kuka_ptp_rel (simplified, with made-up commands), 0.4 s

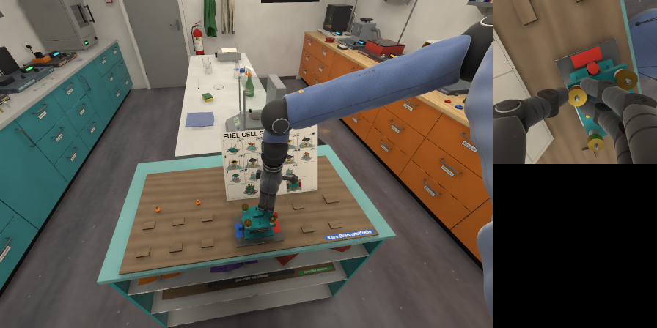R joints 105 32 -117 124 -67 0 17, 610 -119 129, 1 0 -100, -95 32 -1, 11, tips 0 -18 176, 15 16 178, -15 16 178. Torso joints 772. Base. Head -4 42. Camera 141 -10 754, 74 -4 -67, -6 -100 0

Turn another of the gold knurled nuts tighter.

PTP_REL {A1 -2.11, A2 0.66, A3 2.66, A4 -0.21, A5 -2.58, A6 -0.42, A7 40.93}
GRIP(0.0)
SET_torso({t1 1.3})
